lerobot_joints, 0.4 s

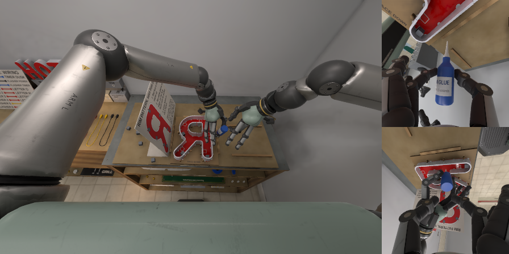R joints 107 68 -105 132 -57 4 -18, 457 -175 282, 23 44 -87, -97 14 -18, 24, tips 0 -22 145, 23 103 129, 0 20 147, -23 99 133. L joints 102 -3 -126 76 -30 45 -40, 474 -148 187, -39 -38 -84, 70 -71 0, 27, tips 0 24 144, 23 -78 145, 0 -21 146, -23 -78 145. Torso joints 893. Base. Head 0 55. Camera 126 -3 729, 57 0 -82, 0 -100 0
{"right_j1.pos": 107.1, "right_j2.pos": 67.6, "right_j3.pos": -104.9, "right_j4.pos": 132.4, "right_j5.pos": -56.5, "right_j6.pos": 3.8, "right_j7.pos": -17.8, "right_grip.pos": 19, "right_thumb_x.pos": 0.0, "right_thumb_y.pos": -22.2, "right_thumb_z.pos": 144.6, "right_index_x.pos": 23.0, "right_index_y.pos": 102.9, "right_index_z.pos": 128.8, "right_middle_x.pos": 0.0, "right_middle_y.pos": 19.9, "right_middle_z.pos": 146.8, "right_ring_x.pos": -23.0, "right_ring_y.pos": 98.5, "right_ring_z.pos": 132.8, "left_j1.pos": 101.9, "left_j2.pos": -2.9, "left_j3.pos": -125.9, "left_j4.pos": 75.6, "left_j5.pos": -30.5, "left_j6.pos": 44.9, "left_j7.pos": -40.1, "left_grip.pos": 22, "left_thumb_x.pos": 0.0, "left_thumb_y.pos": 24.2, "left_thumb_z.pos": 144.5, "left_index_x.pos": 23.0, "left_index_y.pos": -78.0, "left_index_z.pos": 144.7, "left_middle_x.pos": 0.0, "left_middle_y.pos": -20.7, "left_middle_z.pos": 146.4, "left_ring_x.pos": -23.0, "left_ring_y.pos": -77.6, "left_ring_z.pos": 144.9, "t1.pos": 893.4, "forward.pos": 0.0, "left.pos": 0.0, "turn_left.pos": 0.0, "pan.pos": 0.0, "tilt.pos": 55.0}

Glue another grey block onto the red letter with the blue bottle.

{"right_j1.pos": 103.8, "right_j2.pos": 67.0, "right_j3.pos": -105.9, "right_j4.pos": 131.8, "right_j5.pos": -53.7, "right_j6.pos": 1.0, "right_j7.pos": -20.1, "right_grip.pos": 32, "right_thumb_x.pos": 0.0, "right_thumb_y.pos": -31.4, "right_thumb_z.pos": 144.6, "right_index_x.pos": 23.0, "right_index_y.pos": 102.2, "right_index_z.pos": 128.6, "right_middle_x.pos": 0.0, "right_middle_y.pos": 29.4, "right_middle_z.pos": 146.8, "right_ring_x.pos": -23.0, "right_ring_y.pos": 102.6, "right_ring_z.pos": 128.8, "left_j1.pos": 102.0, "left_j2.pos": -2.8, "left_j3.pos": -125.8, "left_j4.pos": 75.7, "left_j5.pos": -30.5, "left_j6.pos": 44.8, "left_j7.pos": -40.1, "left_grip.pos": 10, "left_thumb_x.pos": 0.0, "left_thumb_y.pos": 15.9, "left_thumb_z.pos": 142.2, "left_index_x.pos": 23.0, "left_index_y.pos": -78.2, "left_index_z.pos": 144.4, "left_middle_x.pos": 0.0, "left_middle_y.pos": -7.4, "left_middle_z.pos": 141.9, "left_ring_x.pos": -23.0, "left_ring_y.pos": -77.6, "left_ring_z.pos": 144.9, "t1.pos": 893.4, "forward.pos": 0.4, "left.pos": 0.1, "turn_left.pos": 0.0, "pan.pos": 0.1, "tilt.pos": 55.0}
